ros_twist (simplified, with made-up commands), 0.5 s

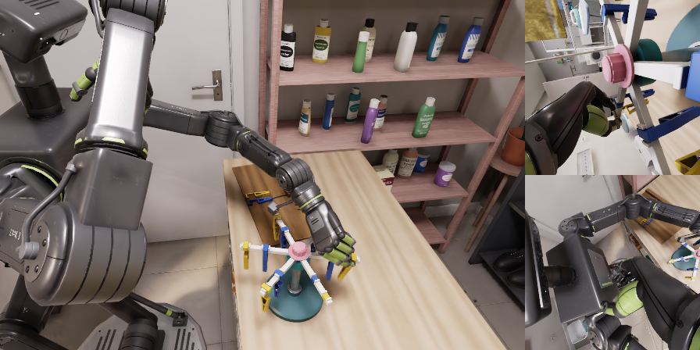R 173 -94 526, -82 1 -57, 42 68 -60, 49, tips 15 15 124, 21 79 125, 4 79 125, -12 80 122, -27 82 110. L 656 -126 171, 78 -9 -62, 16 98 6, 8, tips 15 -30 125, 15 -63 126, 7 -44 67, -10 -42 59, -22 -41 53. Base. Camera 437 -623 759, 3 81 -59, 100 -2 2

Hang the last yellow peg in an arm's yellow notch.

right_twist: {linear: {x: 0.000, y: 0.000, z: 0.000}, angular: {x: 0.00, y: 0.00, z: 0.00}}
right_gripper: {position: 0.050}
right_thumb: {thumb_x: 0.000, thumb_y: 0.000, thumb_z: 0.000}
right_index: {index_x: 0.000, index_y: 0.000, index_z: 0.000}
right_middle: {middle_x: 0.000, middle_y: 0.000, middle_z: 0.000}
right_ring: {ring_x: 0.000, ring_y: 0.000, ring_z: 0.000}
right_little: {little_x: 0.000, little_y: 0.000, little_z: 0.000}
left_twist: {linear: {x: 0.000, y: 0.000, z: 0.000}, angular: {x: 0.00, y: 0.00, z: 0.00}}
left_gripper: {position: 0.014}
left_thumb: {thumb_x: 0.000, thumb_y: 0.008, thumb_z: 0.000}
left_index: {index_x: 0.000, index_y: -0.007, index_z: 0.001}
left_middle: {middle_x: 0.000, middle_y: 0.002, middle_z: 0.009}
left_ring: {ring_x: 0.000, ring_y: 0.000, ring_z: 0.005}
left_little: {little_x: 0.000, little_y: 0.000, little_z: 0.005}
cmd_vel: {linear: {x: 0.000, y: 0.000}, angular: {z: 0.000}}
